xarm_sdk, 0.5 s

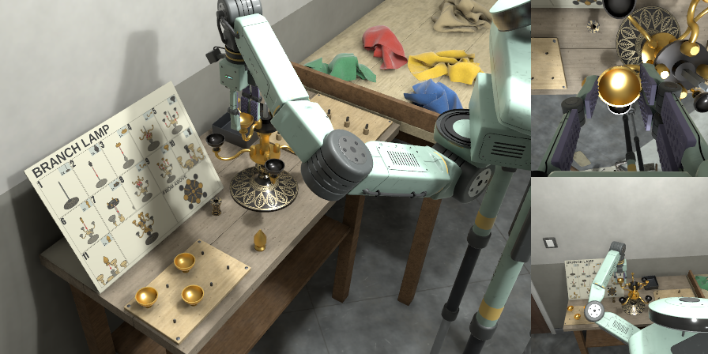R 691 -8 261, -1 -3 -100, -36 -93 3, 41. Base. Camera 405 1016 981, 17 -75 -64, -97 -24 2
arm.set_servo_cartesian([691.4, -7.5, 261.3, 178.0, -0.1, -21.2])
arm.set_gripper_position(290)
base.move(0.0, 0.0, 0.0)

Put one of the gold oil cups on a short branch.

arm.set_gripper_position(396)
base.move(0.0, 0.1, 0.0)
